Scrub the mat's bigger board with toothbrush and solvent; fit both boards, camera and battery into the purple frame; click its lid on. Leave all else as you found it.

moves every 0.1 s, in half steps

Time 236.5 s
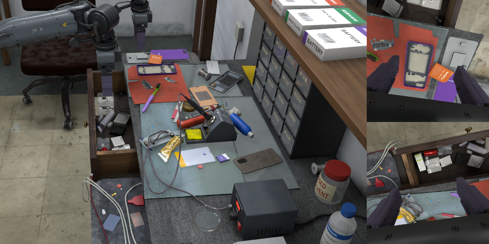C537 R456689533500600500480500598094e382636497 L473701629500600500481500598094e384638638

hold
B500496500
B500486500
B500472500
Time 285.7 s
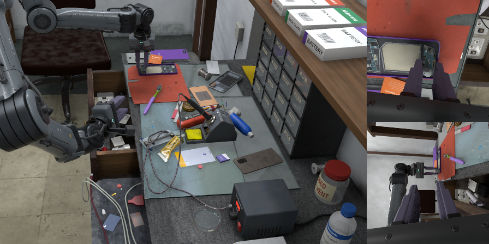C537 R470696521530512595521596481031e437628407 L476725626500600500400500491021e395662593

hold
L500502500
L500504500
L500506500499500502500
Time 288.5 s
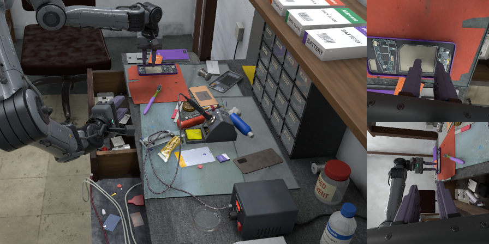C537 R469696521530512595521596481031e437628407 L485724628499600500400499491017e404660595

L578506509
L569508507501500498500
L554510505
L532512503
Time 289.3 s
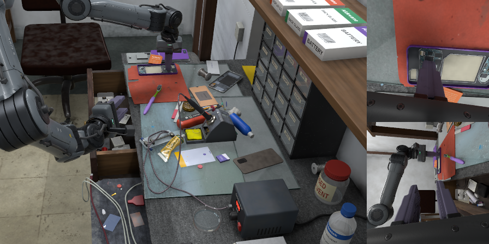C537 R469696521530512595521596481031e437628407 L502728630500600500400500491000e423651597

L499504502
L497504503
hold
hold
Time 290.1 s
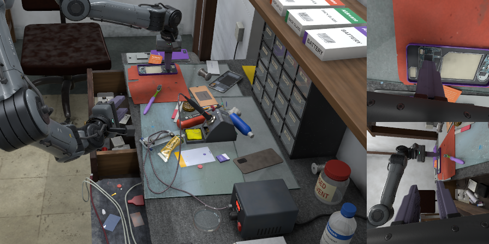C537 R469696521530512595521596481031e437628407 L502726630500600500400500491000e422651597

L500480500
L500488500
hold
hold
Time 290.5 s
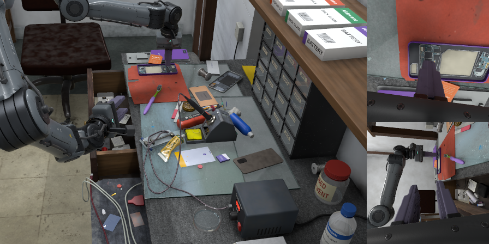C537 R469696521530512595521596481031e437628407 L502724630500600500400500491000e421652597

L493498512500500500538
L483498526
L464500548500498500500
L449500567
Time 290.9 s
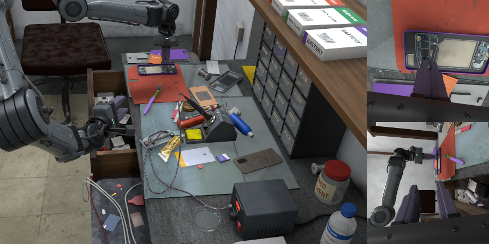C537 R470696521530512595521596481031e437628407 L498723636500600500400500491010e418653599

L442498579500496500500
L439498582
L440498580500498500500
L446500572500498500500
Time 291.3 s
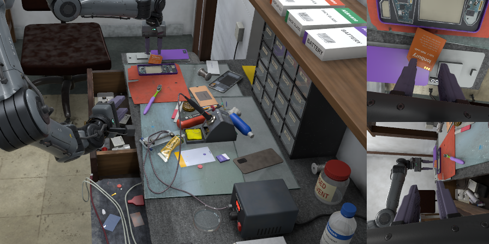C537 R469696521530512595521596481031e437628407 L484723653500600500401500489038e411656604

L461500553
L477498534500498500500
L489500514
L497500503
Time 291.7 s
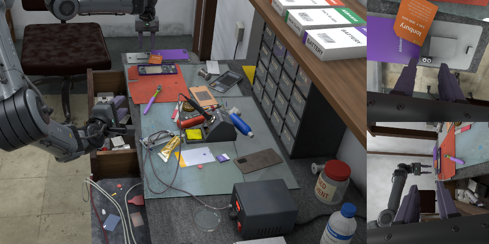C537 R470696521530512595521596481031e437628407 L478723662500600500401500487038e409656607

hold
hold
L496504501
L492508500
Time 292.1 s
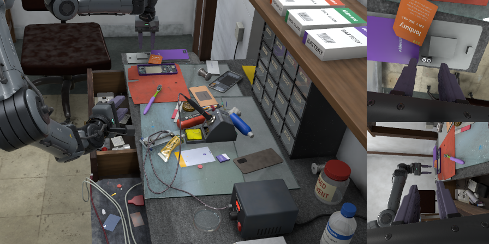C537 R470696521530512595521596481031e437628407 L478723662500600500401500487038e409656607

L483514499500502500500
L479518498500504500500
L480522497
L487518499500502500500
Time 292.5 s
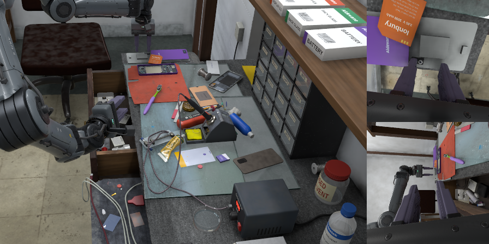C537 R469696521530512595521596481031e437628407 L474727661500600500401500489038e406657605

L494512500
L498508499
L498504499
L496504499
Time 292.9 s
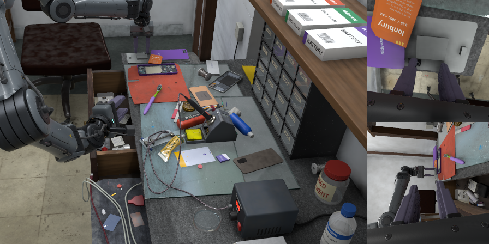C537 R470696521530512595521596481031e437628407 L473728661500600500401500490038e406658604

L491504498
L487504498
L482504497
L482504495
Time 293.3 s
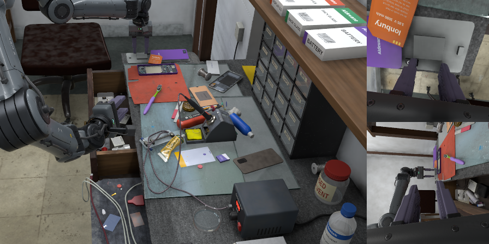C537 R470696521530512595521596481031e437628407 L471728661501600500401501490038e404658604

L484504496
L489502497
L493498498
L502494499
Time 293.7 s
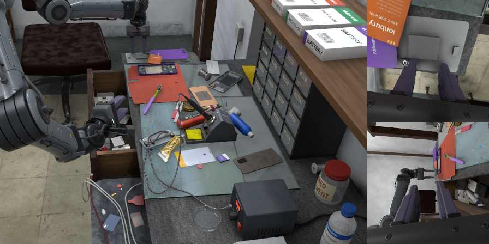C537 R470696521530512595521596481031e437628407 L469728661501600500401500490038e402659603

L518484503
L529478508
L529484508
L522490504
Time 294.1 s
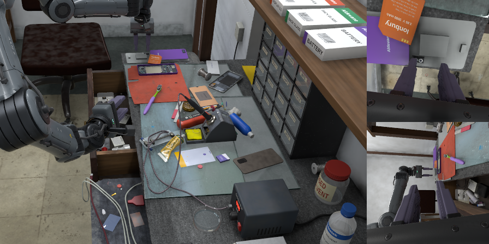C537 R470696521530512595521596481031e437628407 L474725662500600500401500490038e406658605

L511496501
hold
hold
hold
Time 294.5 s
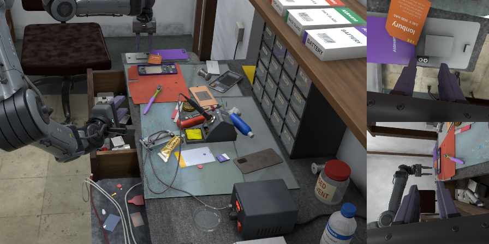C537 R469696521530512595521596481031e437628407 L475724662500600500401500490038e407657606

L502500499502508499479
L502500499505518496500
L502502501512534490500
L505504503515546487500e462516484
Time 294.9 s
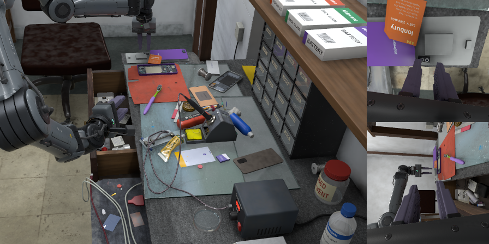C537 R470696521530512595521596481031e437628407 L476724662504600504400504504017e404658604

L506504500519554486500
L507500502520558484500
L509500502518560484500
L511502501518558484500
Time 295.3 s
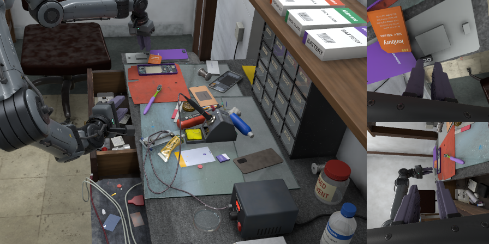C537 R469696521530512595521596481031e437628407 L478725662519597514412510547017e396661600

L510502499520558484500
L508500500520558484500
L508500498518560484500
L510500497518558484500
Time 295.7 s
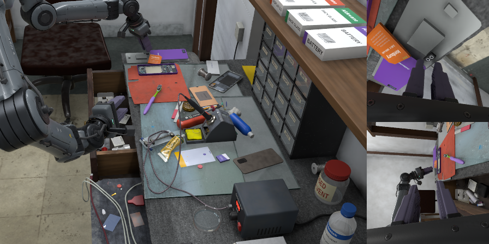C537 R469696521530512595521596481031e437628407 L480725662537592515444509582017e390663598

L510500497519556486500
L507500496517552487500
L504502499513540488500
L502506499508526493500
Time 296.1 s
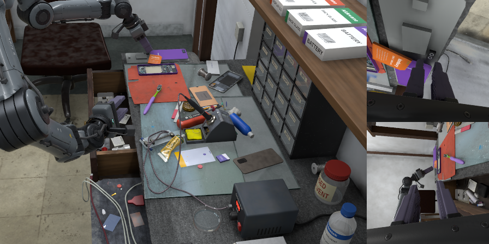C537 R469696521530512595521596481031e437628407 L481725662551586510479501598017e387663600

L501510498503512497500
L502512499
L500514500
L500510500
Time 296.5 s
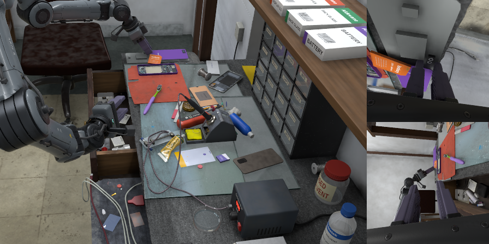C537 R469696521530512595521596481031e437628407 L482728661552585508484500599017e387663602

hold
hold
hold
hold
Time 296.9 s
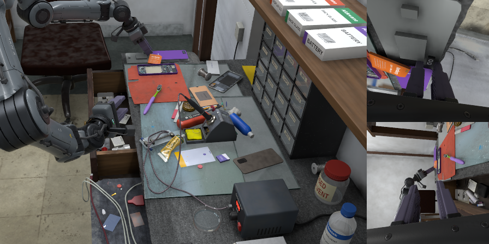C537 R470696521530512595521596481031e437628407 L482728661552585508484500599017e387663602

L498502501500500500491
hold
hold
hold
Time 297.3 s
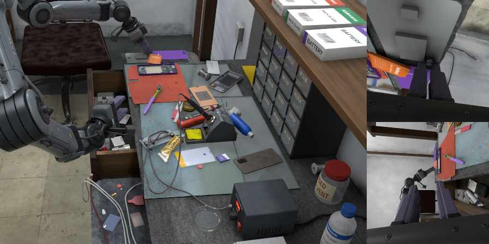C537 R470696521530512595521596481031e437628407 L482728661553585508484500599010e386663602

hold
L498496501
L498490501501500502497
L503480495500504500500
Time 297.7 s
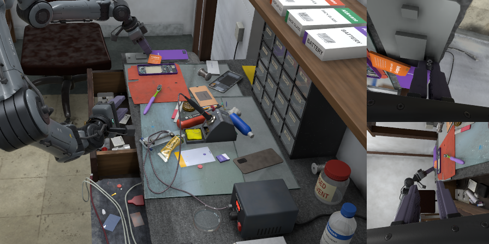C537 R469696521530512595521596481031e437628407 L481727661552585509484500599010e386663602

L509472487500510500500
L518474468500524500500
L528484444500542500500
L535494425500556500500
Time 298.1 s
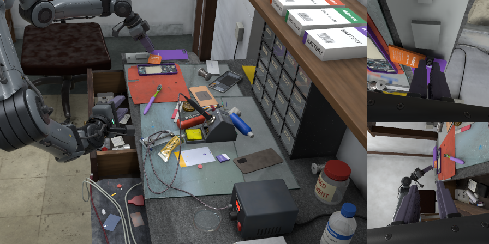C537 R469696521530512595521596481031e437628407 L485722654553585499503500600010e389662603

L540498416500566500500
L541500411498570501500
L538500410498570501500
L538502410500570500500e569470528
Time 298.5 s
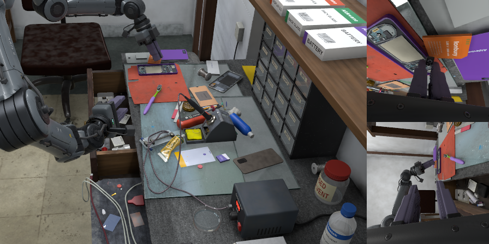C537 R469696521530512595521596481031e437628407 L494722635545585473551500586010e400658610

L536502410500570500500e577464528
L536500410498568501500e584456530
L536500415498568501500e591446526
L531502427500562500500
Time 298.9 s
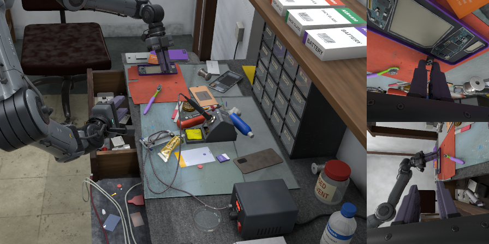C537 R469696521530512595521596481031e437628407 L502723616526585454587500549010e418649615

L523508441500548500500
L512514463500530500500
L505520482500514500500
L501520496
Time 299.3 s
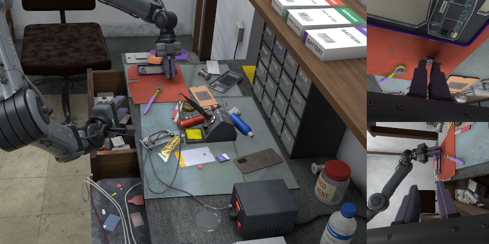C537 R470696521530512595521596481031e437628407 L505726607513585449597500525010e429640617

L500514500
L500508500500500500500
hold
hold
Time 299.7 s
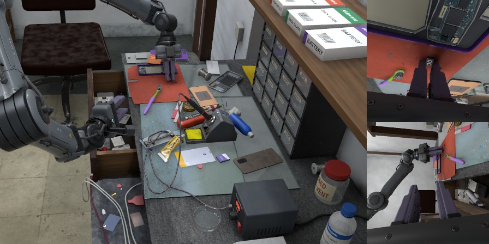C537 R469696521530512595521596481031e437628407 L505727607513585448597500524010e430639618

L500500500
hold
hold
hold
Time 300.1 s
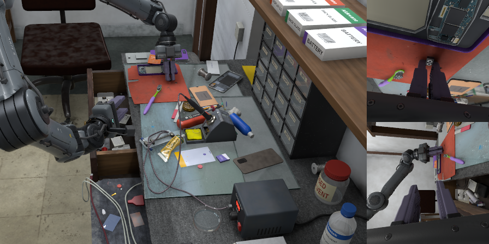C537 R469696521530512595521596481031e437628407 L505727607513585448597500524010e430639617

L500500500500500500528
hold
hold
hold
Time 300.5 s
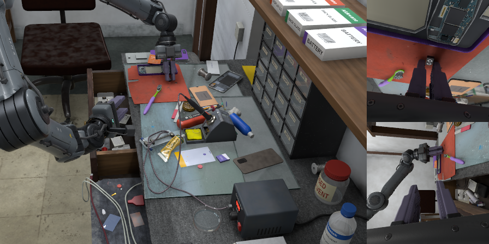C537 R469696521530512595521596481031e437628407 L505727607513585448597500524020e430639617

hold
hold
hold
L500494500501498502500
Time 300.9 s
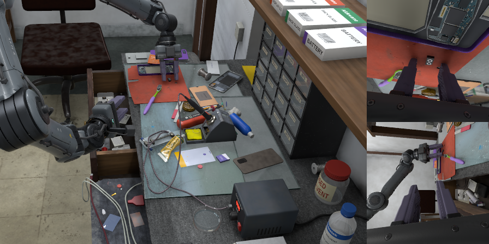C537 R469696521530512595521596481031e437628407 L505727607513585448597500524038e430639617

L500486500501494504500
L502478501505478509500
L502474501510458514500
L501484502514440519500
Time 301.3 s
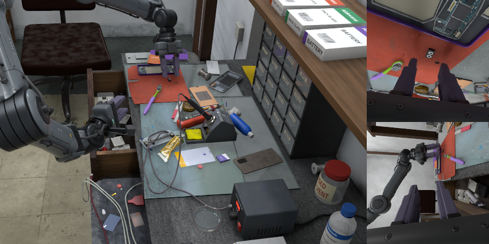C537 R470696521530512595521596481031e437628407 L506723607516588455591505541038e425645614

L499496504515428525500
L502502506516424527500
L502502506517422529500
L500502506519422528500
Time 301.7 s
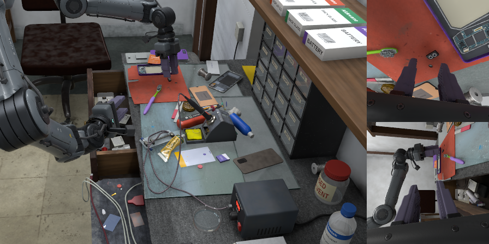C537 R469696521530512595521596481031e437628407 L506723608517596476552512584038e417653604

L497502505518422526500
L495502504518426526500
L495500506515432525500
L497498505512446519500
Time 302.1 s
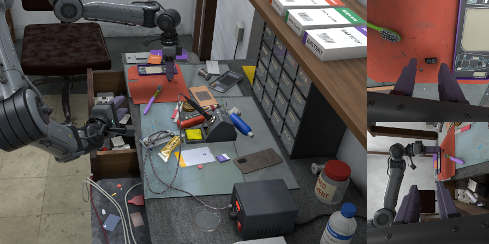C537 R469696521530512595521596481031e437628407 L505723609505600495496505600038e416654600

L499500502510466512500
L498502501506484505500
hold
hold
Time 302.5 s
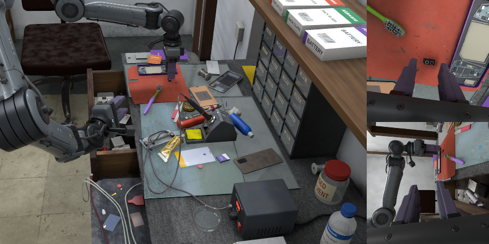C537 R469696521530512595521596481031e437628407 L504723610500600500480500598038e417653600

hold
L500504500500500500493
L500512500500498500500
L501520502500494500500
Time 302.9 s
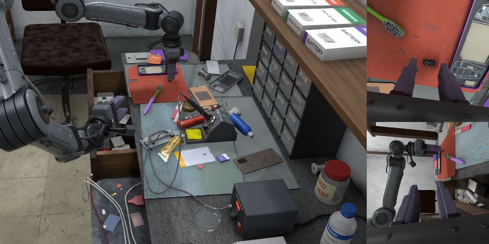C537 R469696521530512595521596481031e437628407 L504724610500600500479500598038e417653600

L501526502500492500500
L499522502500494500500
L501514502500496500500
L501506502
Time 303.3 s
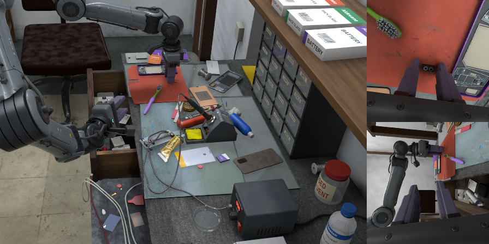C537 R469696521530512595521596481031e437628407 L504729610500600500475500597031e418653601

hold
hold
hold
L500500500500500500487
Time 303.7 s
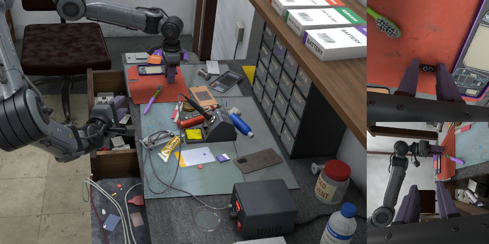C537 R469696521530512595521596481031e437628407 L504729610500600500474500597031e418653601

hold
hold
hold
hold
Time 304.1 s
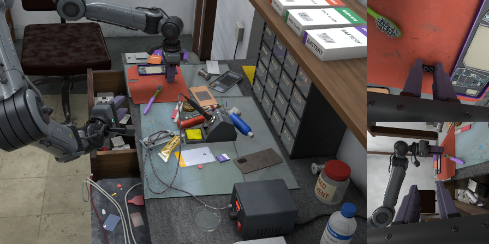C537 R469696521530512595521596481031e437628407 L504729610500600500474500597021e418653601

hold
L500496500500500500496
L501488502
L502480514500502500500
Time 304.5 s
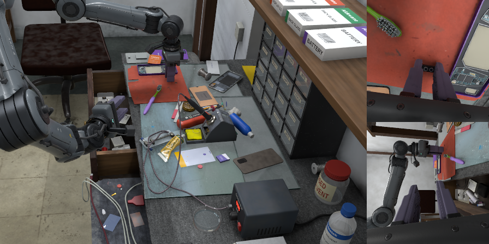C537 R469696521530512595521596481031e437628407 L504728610500600500474500597021e418653601

L505474538
L509476568500504500500
L512486592500506500500
L512498592500506500500
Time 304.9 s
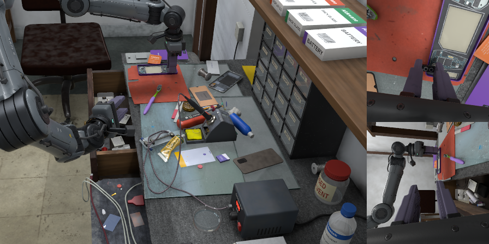C537 R469696521530512595521596481031e437628407 L506723624500600500477500597021e421650606

L510506572500506500500
L505510544
L501510518
L501506504
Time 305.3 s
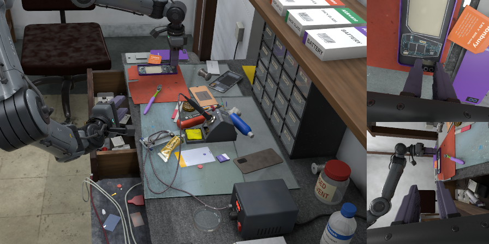C537 R469696521530512595521596481031e437628407 L507725635500600500480500598021e425645612

L500504500
hold
hold
hold
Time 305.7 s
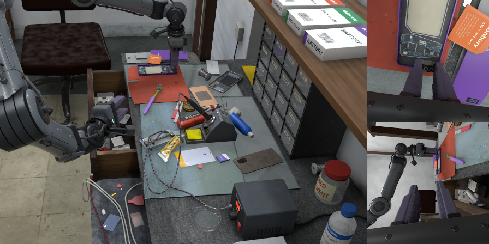C537 R469696521530512595521596481031e437628407 L507725635500600500480500598021e425645612

L499502498500502500500
L499506498
L498508501501502502500
L498506501
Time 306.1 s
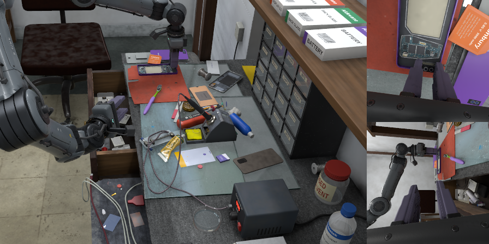C537 R469696521530512595521596481031e437628407 L507727635499600500481500598021e426645613

L500504500502502499500
hold
hold
hold
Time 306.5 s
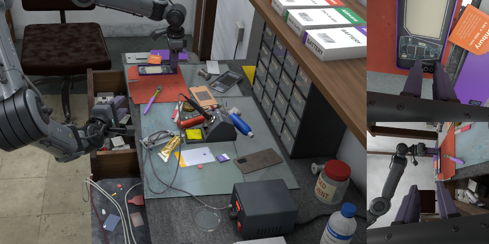C537 R469696521530512595521596481031e437628407 L507727635500600501482499598021e426645613

L500500500500500500510
L500500500500500500507
hold
hold
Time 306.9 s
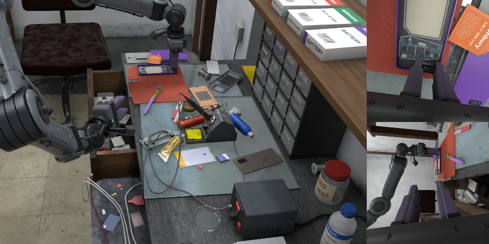C537 R469696521530512595521596481031e437628407 L507727635500600501482499598021e426645613

hold
hold
L500498500
L500492500
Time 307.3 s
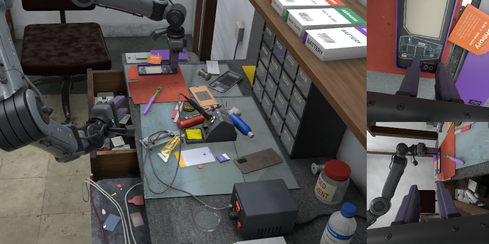C537 R469696521530512595521596481031e437628407 L507727635500600501482499598028e426645613

L500486500
L500484500
L500486500
L500492500
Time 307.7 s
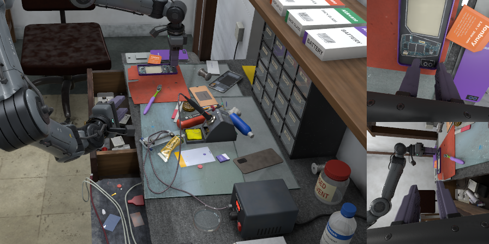C537 R469696521530512595521596481031e437628407 L507724635500600501482499598028e425646612

L500496500
hold
hold
L484496509502508501540
